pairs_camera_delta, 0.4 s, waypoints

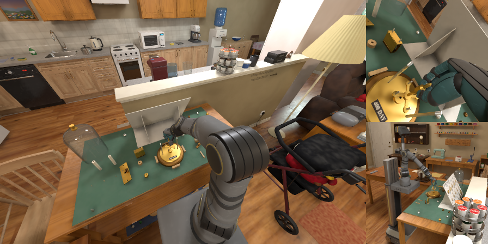R -79 108 700, 0 74 68, -71 -48 52, 5, tips 12 29 104, 18 50 105, 3 44 104. Base. Camera 709, 0 -73 -68

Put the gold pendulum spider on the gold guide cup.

position x=+0 y=+8 z=+7 rotation rx=+0.2 ry=+0.0 rz=+0.0 grip=-5 thumb thumb_x=+2 thumb_y=+4 thumb_z=-1 index index_x=-1 index_y=-5 index_z=-1 middle middle_x=+0 middle_y=+0 middle_z=+1 | base forward=+0 left=+0 turn_left=+0.0
